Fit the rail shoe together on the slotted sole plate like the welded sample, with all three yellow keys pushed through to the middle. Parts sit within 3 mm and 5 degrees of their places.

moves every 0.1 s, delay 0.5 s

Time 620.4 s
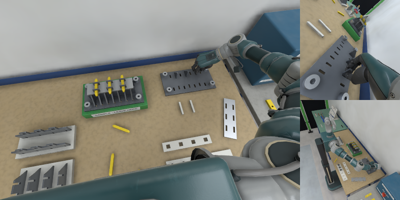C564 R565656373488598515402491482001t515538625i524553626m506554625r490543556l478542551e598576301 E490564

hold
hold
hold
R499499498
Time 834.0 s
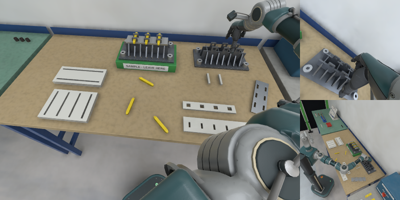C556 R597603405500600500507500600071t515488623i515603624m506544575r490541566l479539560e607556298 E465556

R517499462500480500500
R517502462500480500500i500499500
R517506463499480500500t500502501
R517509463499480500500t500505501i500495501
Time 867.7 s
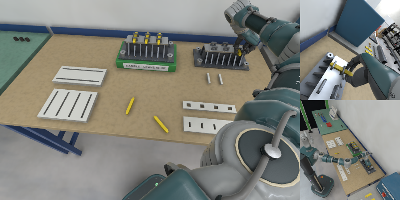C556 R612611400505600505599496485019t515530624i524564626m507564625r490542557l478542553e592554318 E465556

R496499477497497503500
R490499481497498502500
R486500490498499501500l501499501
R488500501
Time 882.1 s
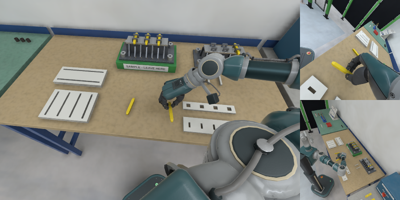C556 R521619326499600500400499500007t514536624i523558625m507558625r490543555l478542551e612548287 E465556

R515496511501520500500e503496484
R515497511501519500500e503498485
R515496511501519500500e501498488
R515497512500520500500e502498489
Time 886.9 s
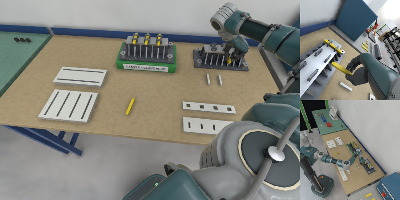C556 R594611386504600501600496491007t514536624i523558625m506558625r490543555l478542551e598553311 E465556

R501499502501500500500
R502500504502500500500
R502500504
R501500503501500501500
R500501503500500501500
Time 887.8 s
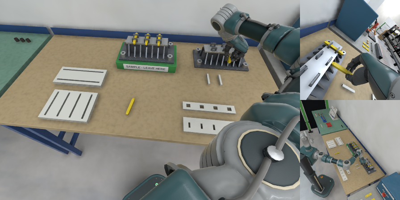C556 R595612388504600503599497490007t514536624i523558625m506558625r490543555l478542551e598553311 E465556

R501498504
R501498504501500500500
R500499504502500500500
R500499504t501520492i499489495
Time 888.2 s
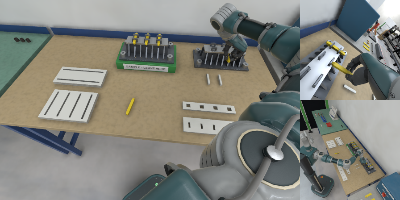C556 R595612390503600502599497490007t514536624i523558625m506558625r490543555l478542551e596553313 E465556

R500499504
R500499505
R500499505
R500498505
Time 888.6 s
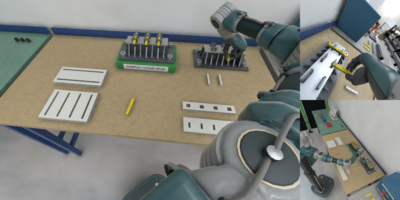C556 R596612392503600503599497490007t514536624i523558625m506558625r490543555l478542551e595553315 E465556

R500498504
R500499504
R500499504
R500499505
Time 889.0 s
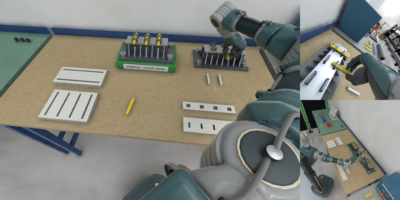C556 R596612395503600504599497490007t514536624i524557625m506557625r490543555l478542551e593553316 E465556

R500498505
R500499505
R500499504
R500499504
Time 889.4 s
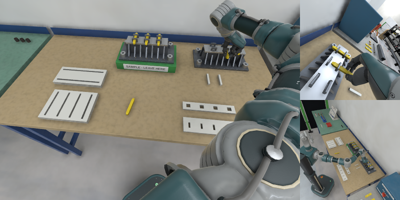C556 R596612397503600504599497490007t514536624i524557625m506557625r490543555l478542551e592553318 E465556

R500498504e494497506
R500499505
R500499504
hold
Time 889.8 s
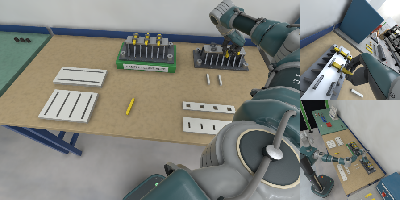C556 R596612400503600504599497490007t514536624i524557625m506557625r490543555l478542551e590554320 E465556

hold
hold
Rt501511497i499495498m500494498
Rt500501500i500500501m500499500
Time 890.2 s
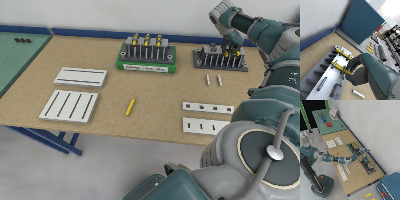C556 R597613402503600504599497490007t514536624i524557625m506557625r490543555l478542551e588554322 E465556

Rt500499500i500501500m500501500
Rt500499500i500501500m500502500
R499500498t500498499i500502499m500502499
Rt500498500i500503500m500503500
Rt500496500i500504500m500503500
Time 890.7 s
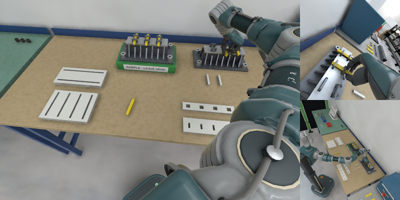C556 R597613403503600504599497490008t514535625i524558625m506558625r490543555l478542551e588554322 E465556

Rt500497500i500503500
Ri500501500r500499502l500499501
Rm500501500r500498506l501497503
R500499496t501500500i499500500m500501500r500498504l500498504
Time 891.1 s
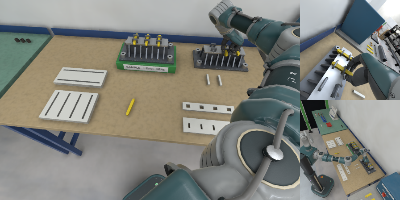C556 R597613403503600504599497490013t514533624i524560625m506560625r490543555l478542551e588554322 E465556

R499499491499500501500m500501500r500497504l501498506
R498499484r500498504
R497499477498500502500l501500504
R494499477497501502500
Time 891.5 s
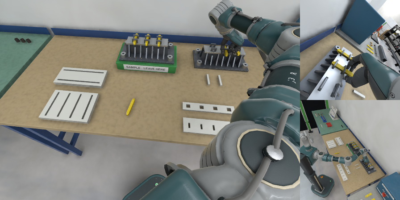C556 R597613402503600504599497490018t514530624i524563625m506562625r490543557l478542551e588554322 E465556

R488499485498501502500r500500502l500500502
R486500496
R491500504
R498500507r500501501
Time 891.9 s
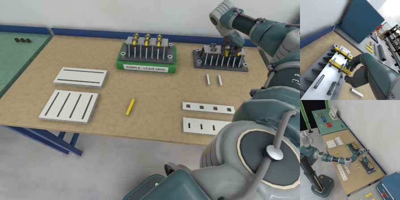C556 R596613398502600503599498490019t515530624i523563625m506563625r490539563l479539557e590553320 E465556

R501499508i500501501
R501499505
R500499502
hold
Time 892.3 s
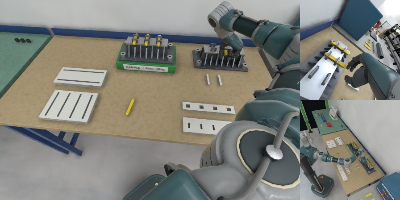C556 R592613394500600501599500489019t515530624i523563625m506564625r490539565l478539560e593553317 E465556

hold
R500492499
R499485499
R497478497500498500500
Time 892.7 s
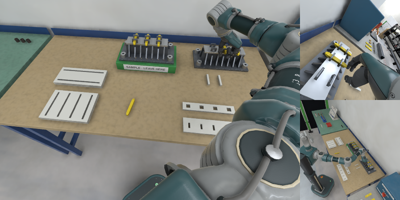C556 R592613397500600500599500489019t515530624i523564626m506564625r490540566l478539560e590554320 E465556

R493476495500495500500
R486481492500490500500
R479490489500485500500m500501500
R476498486500482500500
R474502485500480500500
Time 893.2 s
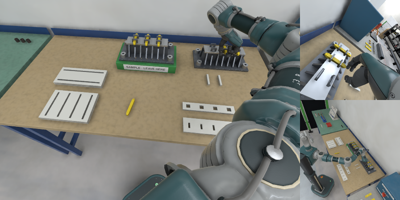C556 R592610397500600500599500489019t515530624i523564626m506564625r490540566l478539560e590553319 E465556

R473504485500480500500
R472504485499480500500
R472503486499480500500e508504490
R473503486500480501500t500499500e508504490
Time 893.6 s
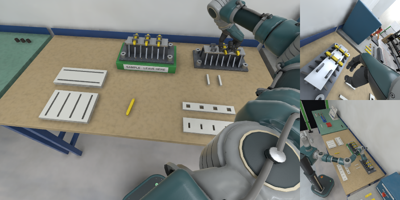C556 R586604394500600500600500505019t515530624i523564626m506564625r490540566l478539560e595552315 E465556

R473503485500480501500e508503490
R473503485500480500500e507500491
R472504485500480500500e506501492
R473504486500480500500e505501492
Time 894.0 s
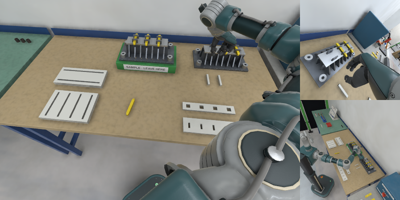C556 R575606389501600500594499533020t515530624i523564626m506564625r490540566l478539560e598553311 E465556

R473504485500480500500
R473504485500480500500
R473503485500480501500
R473503485499480501500
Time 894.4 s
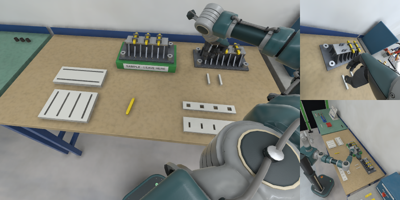C556 R565606383501600500581499558020t515529624i523564626m506564625r490540566l478539560e601552307 E465556

R473503485500480500500
R473504485500480500500i500501499m500501500
R473504486500480500500
R473504486500480501500i500501500
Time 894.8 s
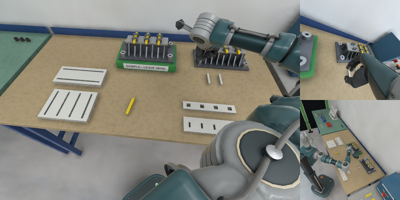C556 R554608378501600500562499578020t515529624i523564626m506564625r490540566l478539560e603552305 E465556

R472504485500480501500
R473504485500480500500
R473503485500480500500t500499500
R473503485500480500500
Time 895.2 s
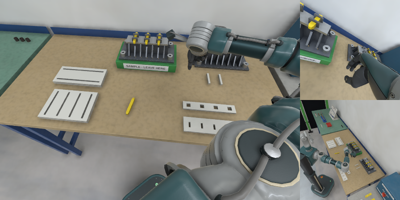C556 R543609372500600500538500593021t515529624i523564625m506565625r490540566l478539560e603552304 E465556

R473504485500480500500
R472504485500480500500
R472504486500480501500
R472504486500480501500
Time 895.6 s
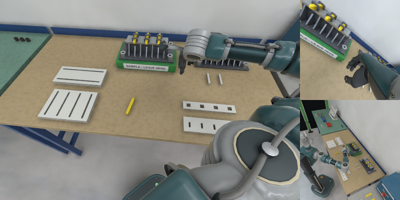C556 R534611368500600500514500599021t515529624i523565626m506565625r490540566l478539560e603551304 E465556

R473504485500480501500
R473504485500480500500
R473503485500480500500
R472504485500480500500i500501500
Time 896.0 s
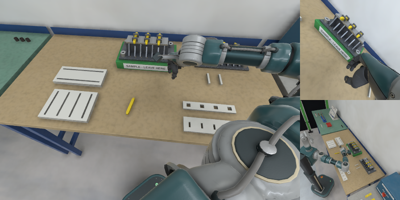C556 R521613361501600500482500598022t515528624i523565626m506565625r490540566l478539560e602552307 E465556

R472504485500480501500
R473504485500480501500e492499511
R473504486500480500500
R473504485500480500500m500501500
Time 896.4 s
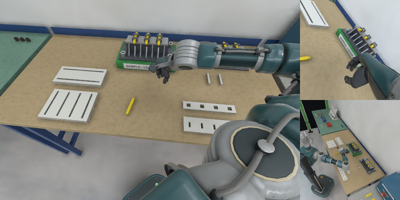C556 R510615356500600500455500590022t515528624i523565626m506565625r490540566l478539560e599553310 E465556

R472504485500480500500
R472503485500480501500
R473504486500480501500
R475505486500481501500e484496516
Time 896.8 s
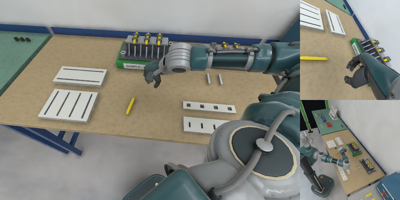C556 R500617350500600500432500573023t515528624i523566626m506565625r490540566l478539560e595554315 E465556

R477506487500484500500e483491516
R481505490501487500500
R487508492500490500500
R492509494500494501500
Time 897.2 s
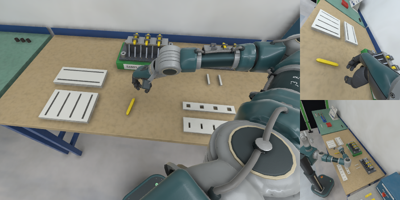C556 R489619345500600500414500551023t515528624i523566626m506566625r490540566l478539560e589557321 E465556

R496506496500497500500
R498502498500499500500
hold
hold
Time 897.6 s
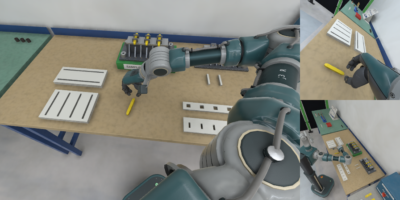C556 R480622340500600500405500531023t515528624i523566626m506566625r490540566l478539560e583555326 E465556

hold
R501503496
R501507495
R501511494500501500500
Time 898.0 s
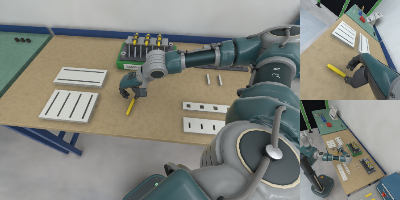C556 R479624339500600500404500527023t515528624i523566626m506566625r490540566l478539560e581555327 E465556

R501514495
R501513496
R500510497
hold
hold
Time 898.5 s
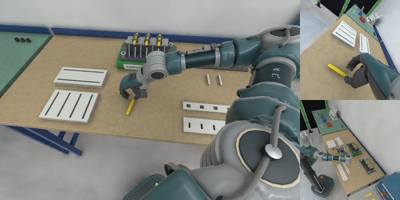C556 R479626339500600500404500527023t515528624i523566626m506566625r490540566l478539560e581556327 E465556

R500500499
hold
hold
hold
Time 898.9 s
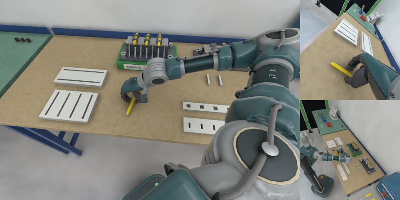C556 R479631338500600500404500528023t515528624i523566626m506566625r490540566l478539560e581557328 E465556

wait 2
R500501498
R500502498
hold
R499501499
R499501499t500502500i500497500m500497500
Rt500505500i500494500m500495500
hold
